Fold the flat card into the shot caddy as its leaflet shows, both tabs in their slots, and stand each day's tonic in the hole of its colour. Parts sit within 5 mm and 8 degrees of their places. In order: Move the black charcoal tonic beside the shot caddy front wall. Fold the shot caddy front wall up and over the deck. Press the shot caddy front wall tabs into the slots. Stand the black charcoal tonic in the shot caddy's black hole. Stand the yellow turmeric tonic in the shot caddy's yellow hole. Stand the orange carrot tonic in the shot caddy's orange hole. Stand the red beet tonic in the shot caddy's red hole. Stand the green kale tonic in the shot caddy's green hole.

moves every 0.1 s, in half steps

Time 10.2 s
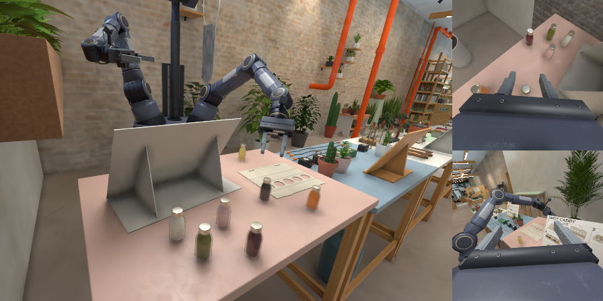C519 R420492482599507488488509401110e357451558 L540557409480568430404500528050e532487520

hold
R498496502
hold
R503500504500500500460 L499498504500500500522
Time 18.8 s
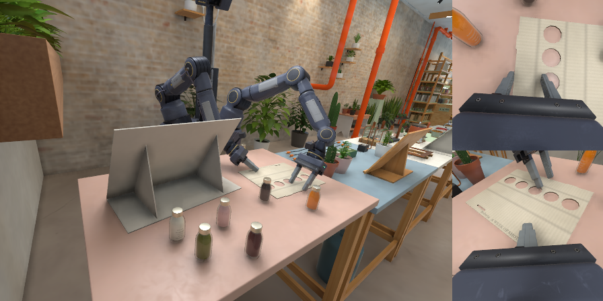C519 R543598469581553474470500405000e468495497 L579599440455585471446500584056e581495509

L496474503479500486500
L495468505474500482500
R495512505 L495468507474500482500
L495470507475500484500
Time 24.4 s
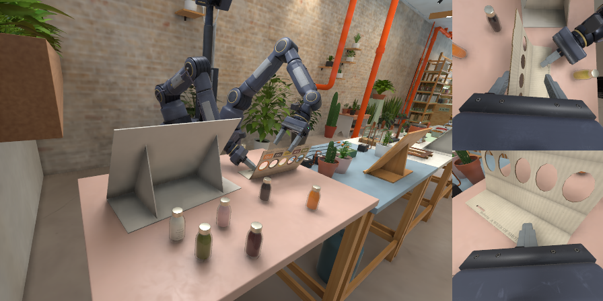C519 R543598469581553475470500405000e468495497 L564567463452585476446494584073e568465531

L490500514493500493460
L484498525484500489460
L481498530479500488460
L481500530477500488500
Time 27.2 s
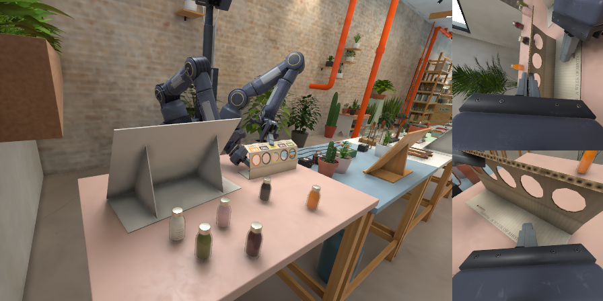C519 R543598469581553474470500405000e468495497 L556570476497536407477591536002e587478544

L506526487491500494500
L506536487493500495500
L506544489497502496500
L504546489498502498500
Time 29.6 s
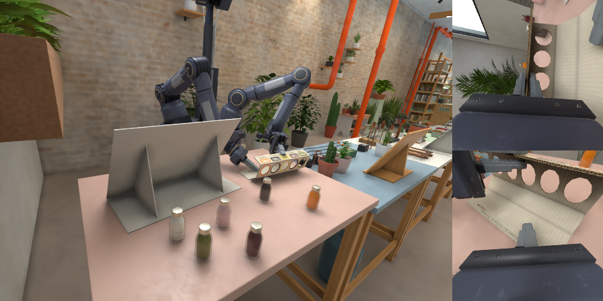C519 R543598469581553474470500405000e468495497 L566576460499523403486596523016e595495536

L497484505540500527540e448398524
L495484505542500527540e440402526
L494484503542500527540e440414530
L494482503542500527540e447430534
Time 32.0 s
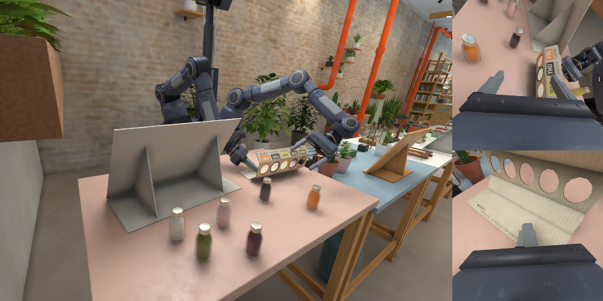C519 R544598469581553474470500405000e468495497 L577572443419553477451459577100e586499513

L468524549515498514500
L459512565516498511500
L458506567518500511500
R491512506 L464506558514500508500
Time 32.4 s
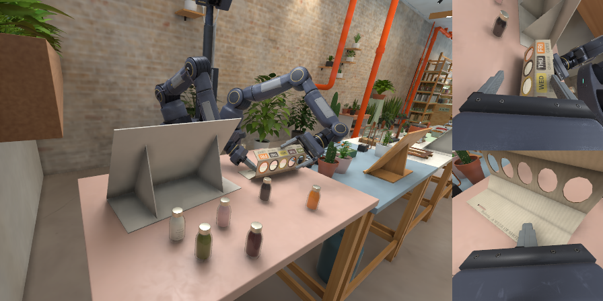C519 R543598469581553474470500405000e468495497 L569575456414548482455445570100e587496516

R487512507 L472510544
R480512512 L477512539498500498500
R473512517 L478512537
R463510521 L481516530495502497500
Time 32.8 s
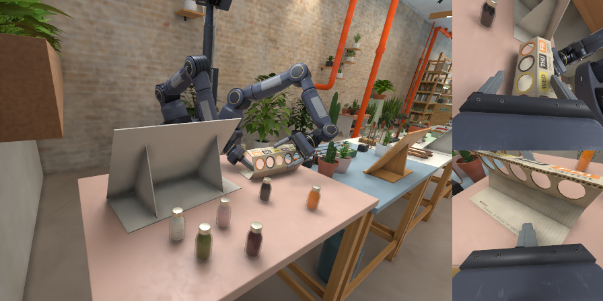C519 R539598471581553474470500405000e467494497 L564578464414548482454446571100e587492520

R454508525 L484522525493502495500
R446498528 L486526521493500495500
R439486534 L488524521493500493500
R449472540 L488524521486500490500
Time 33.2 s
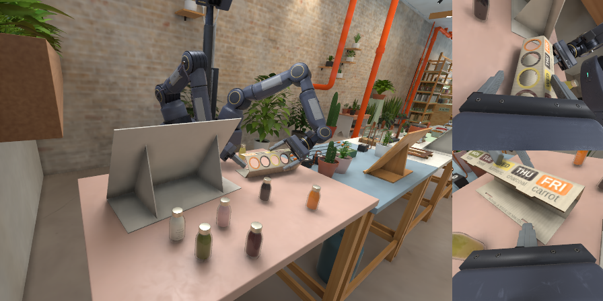C519 R528596476580554475470500405000e464489497 L561583468416550480453452574100e588491522

R463460542 L485522519481500487500
R475456539 L487520517479500486500
R480456532 L489520516477500484500
R484462525 L491518516477500486500
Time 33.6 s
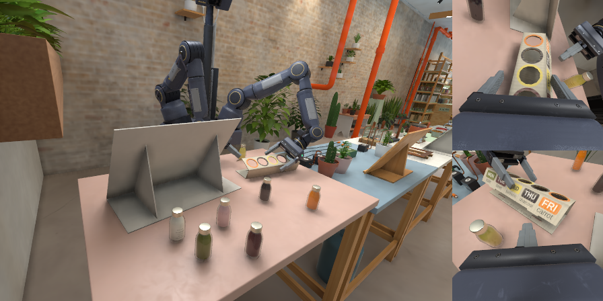C519 R523587484580555475470500405000e460480502 L559588472421554471449469580100e588489526

R489466518 L490514514477500486500
R494478509 L492512512479500486500
R497490505 L492514512479500486500
L495510507484500489500
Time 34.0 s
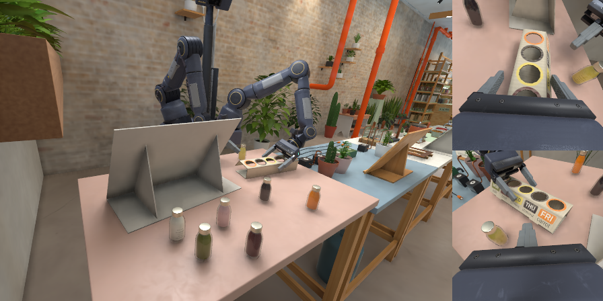C519 R522583486580555475470500405000e458475505 L558590474427557463447486584100e590488531

L497504505
hold
hold
L498498500500500502460
hold
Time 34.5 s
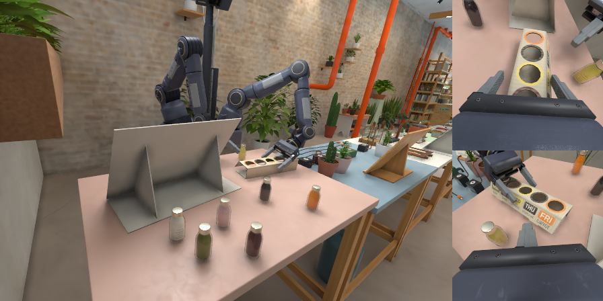C519 R522583485580555475470500405000e458475505 L558591475427557462447488584100e590487532

hold
hold
hold
hold
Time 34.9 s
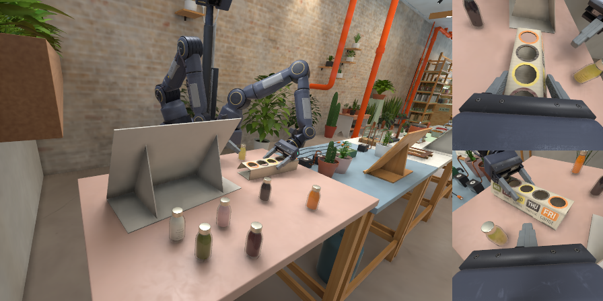C519 R522583485580555475470500405000e458475505 L558591474427557462447488584074e590488532

hold
hold
hold
L497502505498498500500
L495508505496498499500
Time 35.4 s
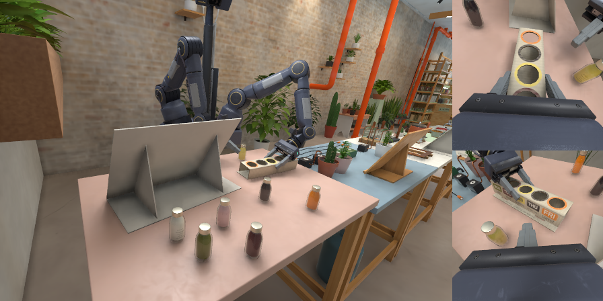C519 R522583485580555475470500405000e458475505 L558591474427558462447488584069e590487532

L493510507491500498500
L492510512491500496500
L490512514491500496500
L490514514491500496500
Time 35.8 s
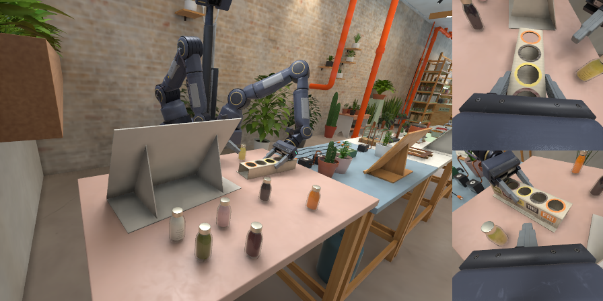C519 R522583485580555475470500405000e458475505 L557592475430558458446496584068e591487535

L490514514493500497500
L494514509
hold
hold
L498498502500500500500
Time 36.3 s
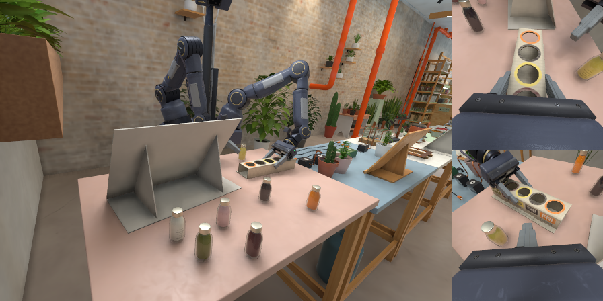C519 R522583485580555475470500405000e458475505 L556592476431557456447500585068e591488536

hold
hold
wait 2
L498498500500500500514
hold
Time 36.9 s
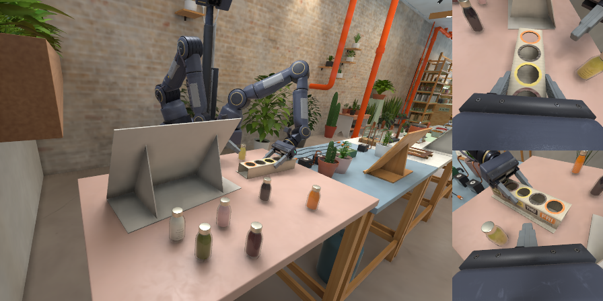C519 R522583485580555475470500405000e458475505 L556592477431557456447500585068e591488536

hold
hold
hold
hold
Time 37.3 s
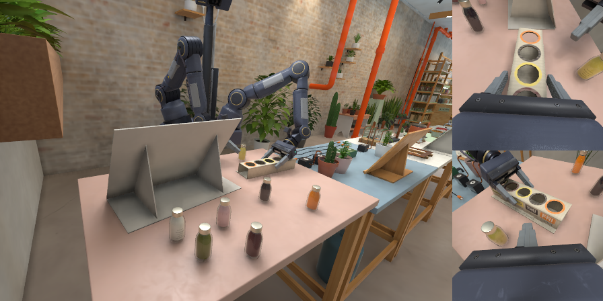C519 R522583485580555475470500405000e458475505 L556592476431557456447500585082e591487536

L501486506
L504464511500498500500
L503448495500496500500
L497442464502492498500
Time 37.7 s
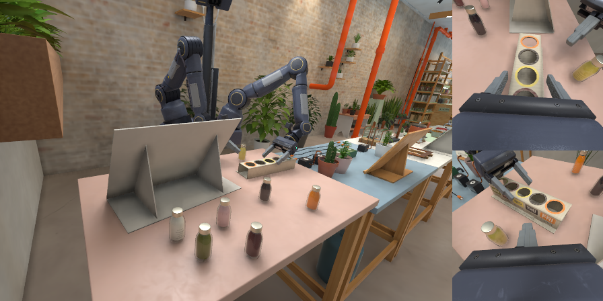C519 R522583485580555475470500405000e458475505 L557587477431557455446500584082e588482538

L489448431504488497500
L481464410504484497500
L478474396503480495500
L479478398503480495500
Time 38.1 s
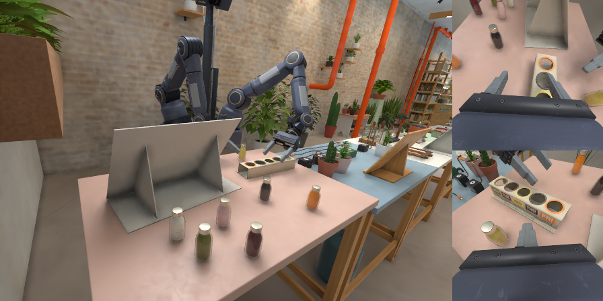C519 R522583485580555475470500405000e458475505 L554577458438561450436499577082e583477532

L478476396501480496500
L476476395501480496500
L477478401503482495500
L479480400503482495500
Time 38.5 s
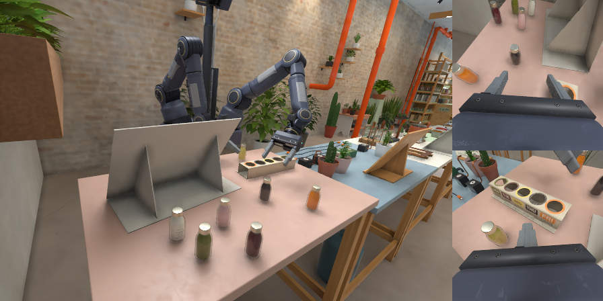C519 R522583485580555475470500405000e458475505 L550573436448564443426499567082e577477522

L481482412503484495500
L487486439502488498500
L491490465500492498500
hold
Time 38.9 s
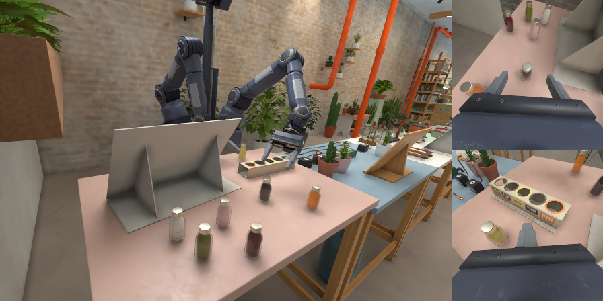C519 R522583485580555475470500405000e458475505 L547570421454565440420500560082e572478514

L498496498
hold
hold
hold
L488514488500500500468
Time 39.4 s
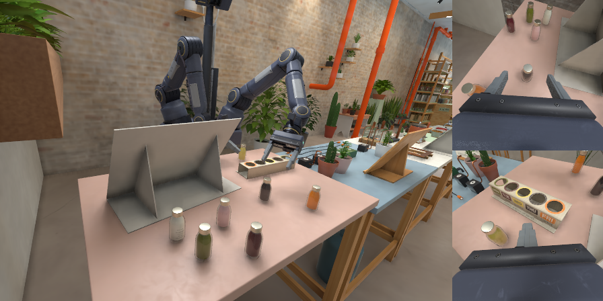C519 R522583485580555475470500405000e458475505 L547570420455565440420500560082e572478513

L477530476
L469538467
L469536467
L472534471
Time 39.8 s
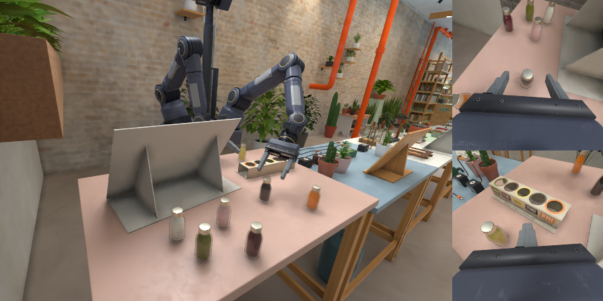C519 R522583485580555475470500405000e458475505 L542577413454566440420500560070e571484506

L477526476
L487514486
hold
L498498502
